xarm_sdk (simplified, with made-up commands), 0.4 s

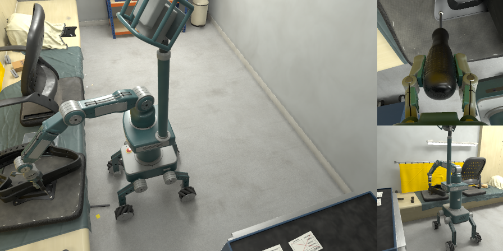R 648 161 263, 0 -1 -100, -28 -96 1, 31. Base. Camera 192 1013 1569, -28 -59 -75, -94 33 9
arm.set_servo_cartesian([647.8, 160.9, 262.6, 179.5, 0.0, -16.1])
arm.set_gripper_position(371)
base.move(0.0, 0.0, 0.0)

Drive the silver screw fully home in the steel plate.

arm.set_servo_cartesian([648.4, 159.9, 259.7, 179.8, -0.3, -66.6])
arm.set_gripper_position(0)
base.move(0.0, -0.1, 0.0)
